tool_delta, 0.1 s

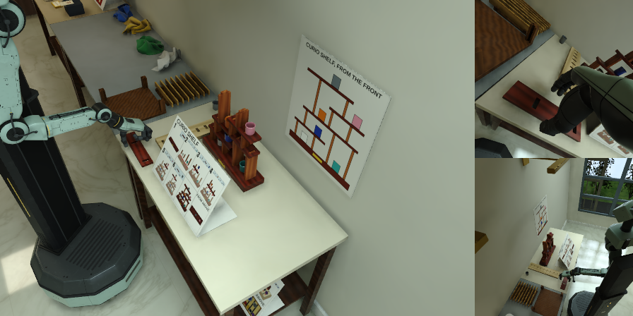R -434 1281 1341, 0 100 0, 85 0 52, 80, tips 20 7 149, 31 105 150, 8 106 150, -13 48 80. Base. Camera 2111, 3 72 70, 100 -4 0

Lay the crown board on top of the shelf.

R500501509500500500498t500500500i500498500m500497500r500500500
